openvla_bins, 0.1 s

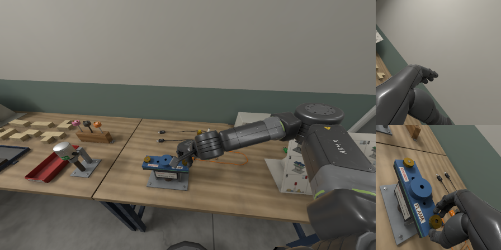R -11 158 540, -1 77 63, -53 -54 65, 31, tips 14 24 124, 24 70 125, 6 69 125, -10 41 58, -22 40 53. L -264 -127 140, 50 -48 73, 84 47 -27, 96, tips 15 12 123, 21 -106 124, 4 -106 125, -13 -107 122, -28 -104 102. Base. Head -15 38. Camera 1437, 0 -78 -63

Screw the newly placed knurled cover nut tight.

128 128 128 128 128 128 83 128 128 128 128 128 128 128 128 128 128 128 128 128 127 128 128 128 128 128 128 128 255 128 128 128 128 128 128 128 128 128 128 128 128 128 128 128 128 128 128 128 128
